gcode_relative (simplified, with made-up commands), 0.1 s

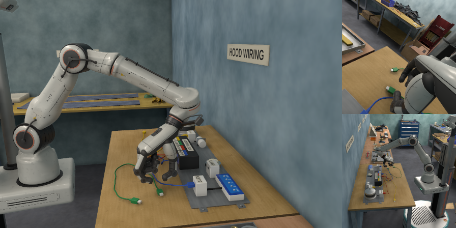R 462 -325 32, 0 -14 -99, -100 -8 1, 16, tips 24 41 155, 24 93 156, 9 62 106, -14 57 93, -30 55 84. Base. Camera 251 -1172 483, 29 93 -24, 95 -30 -2

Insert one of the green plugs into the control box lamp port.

G91 G1 X-0.2 Y-0.6 Z-5.6 A0.0 B0.0 C0.0 S15.6
